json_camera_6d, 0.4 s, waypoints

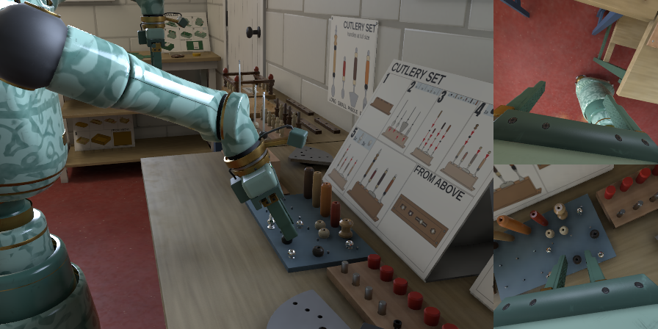R 66 100 810, 47 82 33, 7 34 -94, 33. L -258 -268 1421, 1 94 33, 24 32 -92, 110. Base. Camera 402, -1 -94 -33
{"right": {"position": [0.066, 0.100, 0.810], "rotation": [0.879, -0.466, -0.103, 0.068, 0.336, -0.939], "gripper": 0.033}, "left": {"position": [-0.258, -0.268, 1.421], "rotation": [0.970, -0.087, 0.226, 0.242, 0.317, -0.917], "gripper": 0.110}, "base": [0.000, 0.000, 0.000]}

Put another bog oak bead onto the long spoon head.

{"right": {"position": [0.067, 0.113, 0.815], "rotation": [0.877, -0.469, -0.100, 0.071, 0.335, -0.940], "gripper": 0.033}, "left": {"position": [-0.258, -0.268, 1.421], "rotation": [0.970, -0.088, 0.226, 0.242, 0.317, -0.917], "gripper": 0.110}, "base": [0.000, 0.000, 0.000]}
